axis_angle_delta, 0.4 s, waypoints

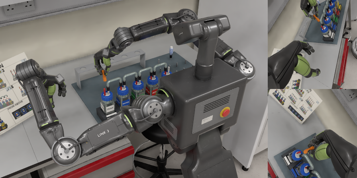R 402 235 272, 1 -1 -100, 87 49 1, 4, tips 15 37 124, 24 57 125, 6 56 125, -10 41 61, -21 40 55. L 309 479 281, -1 1 -100, -70 71 1, 60, tips 15 -9 124, 24 -85 125, 6 -85 126, -10 -40 66, -22 -40 59. Base. Camera -669 663 1038, 70 -38 -60, -49 -87 -2

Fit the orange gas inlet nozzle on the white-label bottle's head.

right position: -0.3 0.6 -2.9; rotation: 0.76 -0.07 0.65 0.7; gripper: 0.0; thumb: 0.1 0.5 -0.1; index: -0.1 -0.4 -0.1; middle: 0.1 -0.1 0.0; ring: 0.0 0.0 0.0; little: 0.0 0.0 0.0
left position: 0.1 -0.2 0.0; thumb: 0.1 0.0 0.0; index: 0.0 0.0 0.0; middle: 0.0 -0.1 0.0; ring: 0.0 0.0 -0.1; little: 0.0 0.0 -0.1
